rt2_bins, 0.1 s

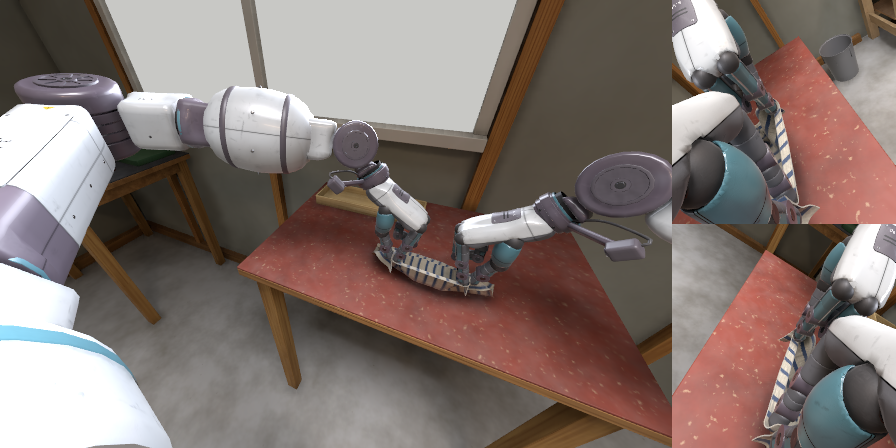R 644 25 946, 0 0 -100, -9 100 0, 0, tips 17 46 153, 27 62 155, 9 56 79. L 619 170 946, -1 0 -100, -27 96 0, 0, tips 21 -45 154, 25 -64 155, 9 -56 78. Base. Camera 232 51 1312, 65 47 -60, 59 -81 0

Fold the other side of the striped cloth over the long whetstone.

0 143 130 136 128 128 128 255 128 128 128 128 128 128 128 128 128 145 131 136 128 128 128 255 128 128 128 128 128 128 128 128 128 128 128 128
